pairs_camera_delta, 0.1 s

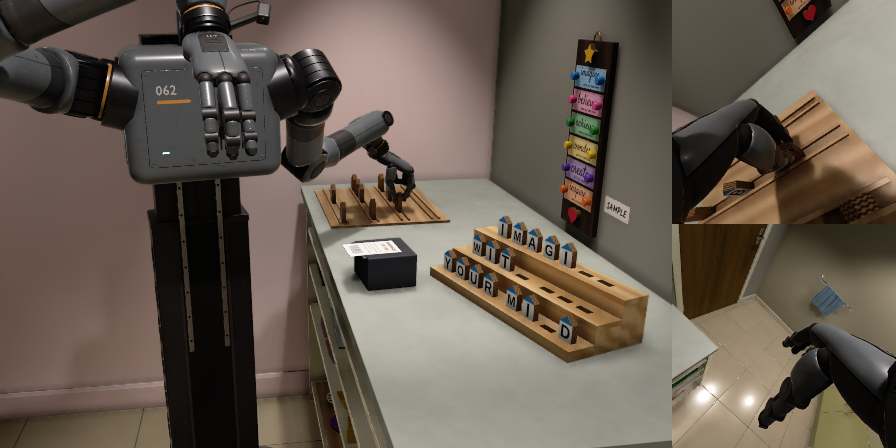R -134 -112 878, 1 95 30, 32 29 -90, 96, tips 17 -13 122, 29 106 123, 6 107 125, -18 107 121. L 184 -82 1967, 0 95 30, -99 5 -15, 7, tips 16 -35 123, 25 -59 125, 6 -59 125, -13 -41 64. Base. Camera 1400, -1 -95 -30

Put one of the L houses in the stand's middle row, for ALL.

R: position x=+0 y=+0 z=+0 thumb thumb_x=+0 thumb_y=+0 thumb_z=+0 | L: position x=+3 y=-16 z=-15 rotation rx=+0.0 ry=+2.4 rz=+0.8 grip=-7 thumb thumb_x=+3 thumb_y=-25 thumb_z=-10 index index_x=-1 index_y=+13 index_z=-5 middle middle_x=+0 middle_y=+13 middle_z=-6 ring ring_x=+0 ring_y=+0 ring_z=-3
